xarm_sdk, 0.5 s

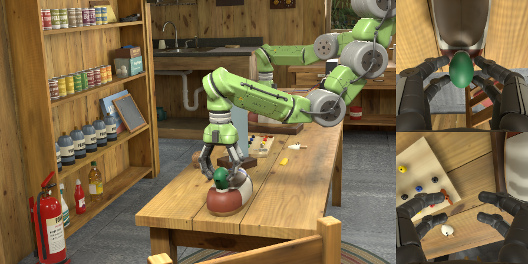R 633 -345 909, 0 0 -100, -19 -98 0, 47, tips 19 -32 130, 18 31 131, -18 32 130, -18 -32 130. L 435 475 914, 1 0 -100, -99 -12 -1, 39, tips 19 27 146, 18 -28 146, -18 -27 146, -18 28 147. Base. Camera -209 1732 1375, 48 -85 -23, -87 -48 -4
right.set_servo_cartesian([633.2, -345.5, 909.0, 180.0, -0.2, -10.9])
right.set_gripper_position(316)
right.move_thumb(18.5, -31.7, 130.4)
right.move_index(18.4, 31.3, 130.6)
right.move_middle(-18.4, 31.5, 130.2)
right.move_ring(-18.4, -31.6, 130.4)
left.set_servo_cartesian([435.2, 474.5, 913.5, -179.5, 0.1, -83.2])
left.set_gripper_position(260)
left.move_thumb(19.3, 26.7, 145.9)
left.move_index(18.4, -28.0, 146.2)
left.move_middle(-18.4, -27.3, 146.3)
left.move_ring(-18.4, 27.7, 146.7)
base.move(0.0, 0.0, 0.0)

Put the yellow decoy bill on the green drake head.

right.set_servo_cartesian([633.2, -345.3, 909.0, 180.0, -0.2, -10.9])
right.move_thumb(18.5, -31.4, 130.2)
right.move_index(18.4, 31.9, 130.5)
right.move_middle(-18.4, 31.6, 130.2)
right.move_ring(-18.4, -31.7, 130.3)
left.set_servo_cartesian([435.8, 474.2, 927.3, -179.5, 0.1, -83.5])
left.set_gripper_position(278)
left.move_thumb(18.2, 28.1, 147.0)
left.move_index(18.4, -29.1, 146.1)
left.move_middle(-18.4, -29.2, 146.2)
left.move_ring(-18.4, 29.0, 146.8)
base.move(0.0, 0.1, 0.0)
